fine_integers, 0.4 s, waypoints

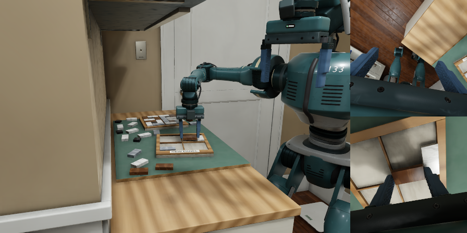R 331 -378 54, 0 1 -100, -80 60 1, 58. L 480 96 335, 0 0 -100, 0 -100 0, 110. Base. Camera 1024 361 398, -62 -74 -25, -77 64 -1
33067,-37808,5438,-14099,28074,93,5792,48040,9619,33536,-31415,-14,0,11000,0,0,0

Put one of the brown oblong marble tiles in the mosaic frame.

33112,-37730,4988,-14168,28026,18,5192,48034,9620,33535,-31416,-13,1,11000,-48,-21,-1
